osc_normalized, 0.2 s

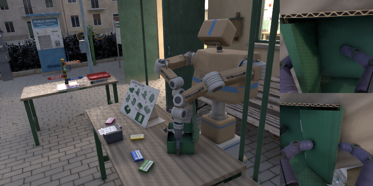R 358 -11 93, 18 21 -96, -60 -75 -27, 48, tips 0 -34 131, 0 30 131. L 481 137 52, 7 3 -100, -62 -78 -6, 59, tips 0 38 137, 0 -38 138. Base. Camera 1137 1008 800, -42 -85 -33, -88 47 -8

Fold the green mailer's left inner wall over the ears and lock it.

[-0.005, 0.001, -0.008, -0.007, 0.010, 0.000, 0.30, 0.000, -0.008, 0.007, 0.000, -0.030, 0.000, 0.000, 0.000, 0.000, 0.000, 0.000, 0.000, 0.03, 0.000, 0.000, 0.000, 0.000, 0.000, 0.000, 0.000, 0.000, 0.000]
